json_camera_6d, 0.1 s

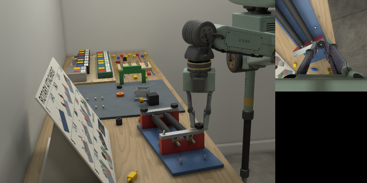R 172 83 1060, 5 96 29, 98 1 -20, 23. Base. Camera 483, -5 -96 -29
{"arm": {"position": [0.172, 0.083, 1.060], "rotation": [0.191, -0.290, 0.938, 0.980, 0.010, -0.197], "gripper": 0.023}, "base": [0.000, 0.000, 0.000]}

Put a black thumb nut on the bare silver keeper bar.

{"arm": {"position": [0.171, 0.083, 1.061], "rotation": [0.492, -0.273, 0.827, 0.869, 0.101, -0.484], "gripper": 0.038}, "base": [0.000, 0.000, 0.000]}
